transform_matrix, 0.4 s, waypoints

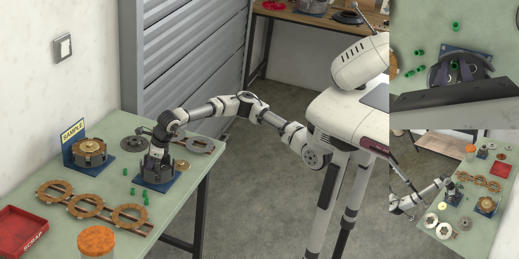R 741 378 55, 24 22 -94, 67 -74 -1, 26. Base. Camera -325 1412 1202, 53 -65 -55, -75 -66 6
matrix: 0.704 0.668 0.242 0.741 0.629 -0.744 0.224 0.378 0.329 -0.006 -0.944 0.055; gripper: 0.026
base: 0.000 0.000 0.000

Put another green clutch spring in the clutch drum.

matrix: 0.703 0.668 0.242 0.741 0.630 -0.744 0.224 0.378 0.330 -0.005 -0.944 0.066; gripper: 0.022
